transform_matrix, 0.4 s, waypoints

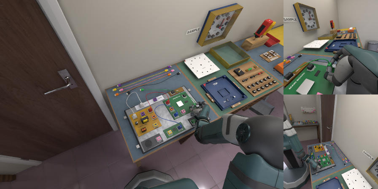R 339 533 27, -14 78 -61, 97 25 9, 3, tips 19 33 107, 19 58 107, 6 45 63. Base. Head 77 58. Camera -45 240 743, 12 51 -85, 98 -22 0
matrix: -0.219 0.965 -0.144 0.339 0.576 0.247 0.779 0.533 0.788 0.087 -0.610 0.027; gripper: 0.003; thumb: 0.019 0.033 0.107; index: 0.019 0.058 0.107; middle: 0.006 0.045 0.063
base: 0.000 0.000 0.000
head: 1.350 1.019

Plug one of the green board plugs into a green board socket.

matrix: -0.217 0.965 -0.144 0.339 0.577 0.246 0.779 0.533 0.787 0.086 -0.610 0.025; gripper: 0.000; thumb: 0.021 0.058 0.091; index: 0.023 0.037 0.092; middle: 0.006 0.045 0.064
head: 1.348 1.019
